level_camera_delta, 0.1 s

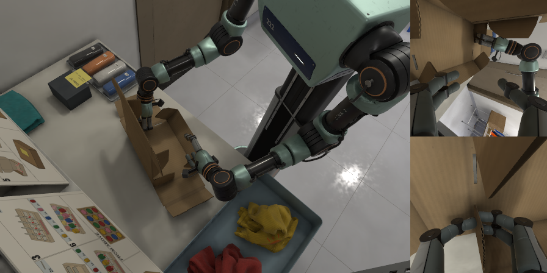R -128 1058 646, -10 95 -29, 52 -19 -83, 0, tips 0 -11 130, 12 5 129, -12 5 129. L 60 924 502, -42 47 78, -23 -88 41, 67, tips 0 43 142, 12 -42 144, -12 -41 143. Base. Camera 1080, 11 86 51, 99 -12 0

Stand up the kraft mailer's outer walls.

R502502501500500499500t500511494i500487489m500492496 L505509501500497501501t500499500i500500500m500500500 B500500500
